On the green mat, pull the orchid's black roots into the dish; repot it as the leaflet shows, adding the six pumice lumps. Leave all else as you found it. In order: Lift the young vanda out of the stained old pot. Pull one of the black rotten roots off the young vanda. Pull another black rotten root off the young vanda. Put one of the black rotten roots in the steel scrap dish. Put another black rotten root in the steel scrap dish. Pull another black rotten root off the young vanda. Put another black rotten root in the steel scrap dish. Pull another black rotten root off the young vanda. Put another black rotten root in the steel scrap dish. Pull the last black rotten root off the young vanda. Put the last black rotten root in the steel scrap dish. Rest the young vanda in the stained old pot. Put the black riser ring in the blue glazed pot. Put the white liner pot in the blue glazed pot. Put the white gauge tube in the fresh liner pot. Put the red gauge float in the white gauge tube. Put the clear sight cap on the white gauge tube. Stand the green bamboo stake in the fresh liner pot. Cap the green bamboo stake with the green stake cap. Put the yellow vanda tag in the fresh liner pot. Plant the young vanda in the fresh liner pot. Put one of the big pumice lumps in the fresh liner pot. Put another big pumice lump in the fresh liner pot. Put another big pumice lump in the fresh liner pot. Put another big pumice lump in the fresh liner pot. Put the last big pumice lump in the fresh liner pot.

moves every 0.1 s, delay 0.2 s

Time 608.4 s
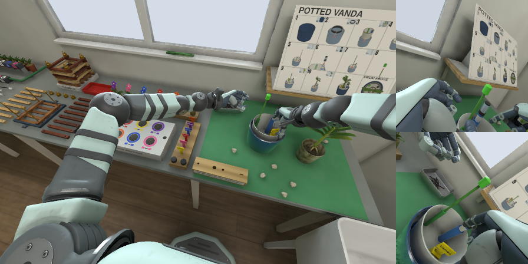C551 R578617352499600507509493599059t512490603i513588604m505536565r492534555e590527267 L551605371591525466465500406021t514484590i514438592m505463563r492466556e446569323 E515551

hold
hold
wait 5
R503495493502504502500t500501500i499497501
R506490487504510504500t500504501i499491501
R507487482506513505500t500507501i500488501
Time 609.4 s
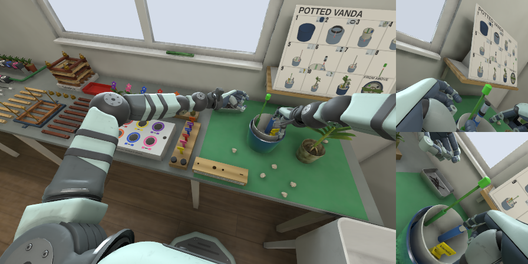C551 R579616352499600508510492599061t513489603i513589604m505537562r492534555e591527266 L551605371591525466465500406021t514484590i514438592m505463563r492466556e446569323 E515551

R508486480507515506500t500510501i500487501
R509486480506515507500t500511500i500488500
R509486481506515507500t500511500i500489500
R509485481507516506500t500511500i500488500
R508485480507516506500t500511500i500489500
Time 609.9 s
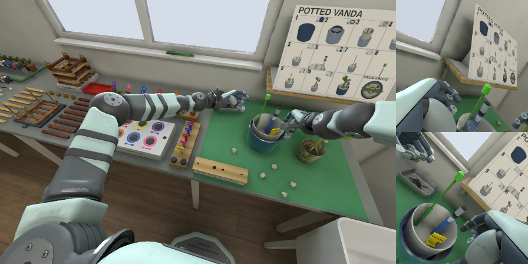C551 R583609343491598520536484592040t513501604i512571605m505537562r492534555e596522255 L551605371591525466465500406021t514484590i514438592m505463563r492466556e446569323 E515551

R508486480506515507500t500511500i500493500
R509488481506515507500t500510500i500495500
R511491484506516506500t500509500i500496500
R513493487506516506500t500504500i501492499
R515497489506515507500t502522494i504474491m500500498r500500498
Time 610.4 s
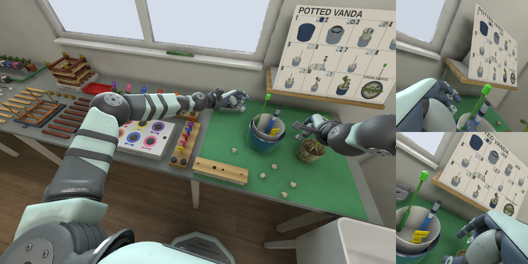C551 R588602333487593536564480575019t513516604i513559605m505536562r492534555e597518246 L551605371591525466465500406021t514484590i514438592m505463563r492466556e446569323 E515551

R517500491507515507500t500501500i499500500m499500500r500500501
R519504494507516506500t500504499i499500500m500500501r500500501e505506505
R521507496506516506500t499492502i498514504m500500501r500500501e505508509
R523510499506516507500
R524511501506515507500
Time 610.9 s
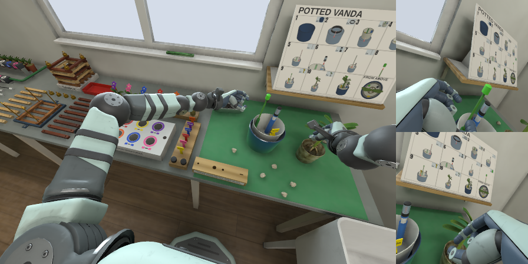C551 R598602329489586550585482550005t513526603i513550604m505537562r492534556e599520246 L551605371591525466465500406021t514484590i514438592m505463563r492466556e446569323 E515551

R524512501507515506500
R524512500507516506500
R524512500506516506500
R523512501506515507500
R523514503507515507500
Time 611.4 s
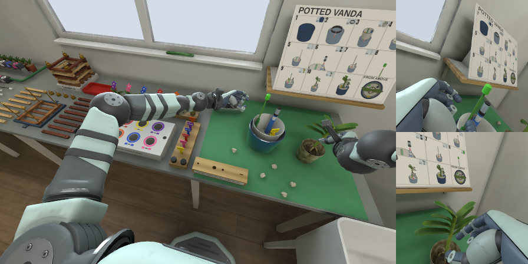C551 R612609330495578563597490520012t513522604i513556605m505537562r492534556e602525251 L551605371590525466465500406021t514484590i514438592m505463563r492466556e446569323 E515551

R523516506506515506500
R516519512504510504500
R507519517502505502500
R501511511
R499503502
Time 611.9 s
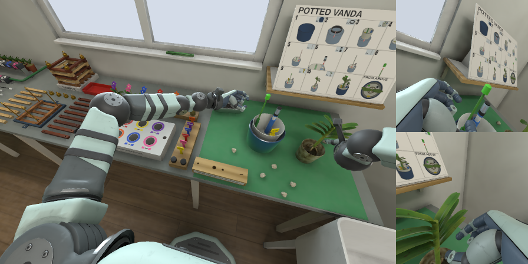C551 R623618335503571570600500496012t513522604i513556605m505537562r492534556e603534261 L551605371591525466465500406021t514484590i514438592m505463563r492466556e446569323 E515551

hold
R499499498
R499500500500501500500
R498503504500505500500
R497506508500509500500
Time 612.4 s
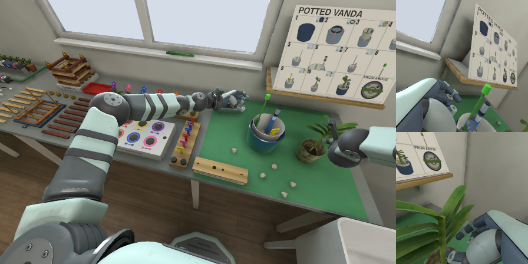C551 R624620337503571571600500495012t513522604i513556605m505537562r492534556e603535262 L551605371591525466465500406021t514484590i514438592m505463563r492466556e446569323 E515551

R497509511500508500500
R498511512500505500500
R500507507
R500502501
hold
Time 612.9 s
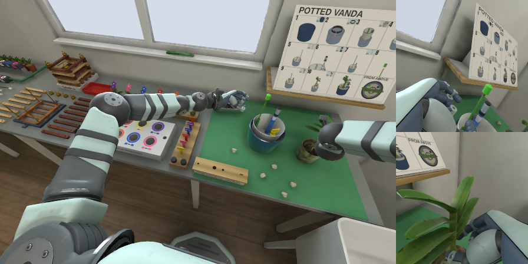C551 R623625342511571569599501484012t513522604i513556605m505537562r492534556e597540272 L551605371591525466465500406021t514484590i514438592m505463563r492466556e446569323 E515551

hold
hold
hold
Rt500503500i500497500
Rt500505500i500496500
Ri500495500
